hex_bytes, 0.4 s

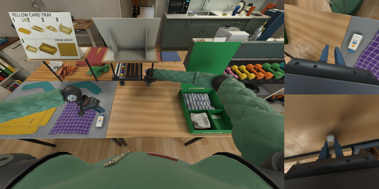R 78 732 726, 0 93 37, -100 0 1, 18. L -277 582 305, 43 90 0, -90 43 0, 20. Base. Head 0 52. Camera 762, 0 79 61, 100 0 0

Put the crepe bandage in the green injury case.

8017FF805800800800DE7800800800800800800D1B800800800800800
